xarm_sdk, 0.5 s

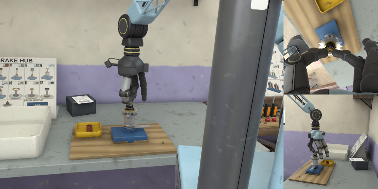R 615 386 159, -1 1 -100, 98 -21 -1, 9, tips 0 -19 158, 30 96 176, 0 14 160, -30 95 176. Camera -309 280 453, 96 6 -27, 8 -100 4
arm.set_servo_cartesian([614.6, 386.1, 159.0, -179.5, -0.2, 77.9])
arm.set_gripper_position(52)
arm.move_thumb(0.0, -18.8, 158.3)
arm.move_index(30.3, 95.8, 175.7)
arm.move_middle(0.0, 13.8, 159.9)
arm.move_ring(-30.3, 94.6, 175.8)

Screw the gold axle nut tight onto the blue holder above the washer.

arm.set_servo_cartesian([613.3, 383.8, 158.7, -179.9, 0.3, 22.5])
arm.set_gripper_position(0)
arm.move_thumb(0.0, -12.6, 154.9)
arm.move_index(30.3, 95.3, 175.9)
arm.move_middle(0.0, 4.3, 155.0)
arm.move_ring(-30.3, 94.7, 175.7)
